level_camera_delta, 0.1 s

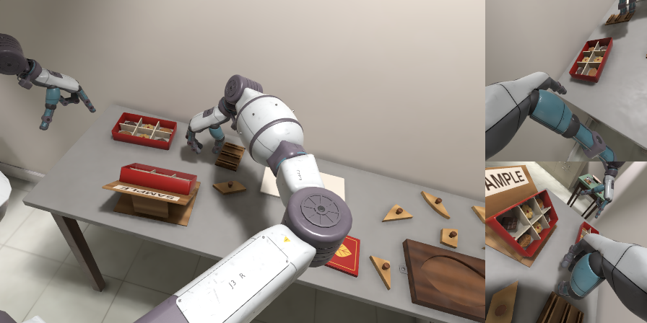R -15 720 726, 13 99 2, -98 12 18, 34, tips 22 31 153, 34 85 154, 9 86 154. L -487 722 830, -5 100 -5, -71 -7 -71, 105, tips 70 38 134, 34 -130 154, 8 -44 91. Base. Camera 802, 11 72 68, 99 -14 0

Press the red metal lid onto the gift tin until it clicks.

R542500469498502499500t500500500i500500500m500500500 L500500500500500500499t500501499i499500500m500500500 B500500500
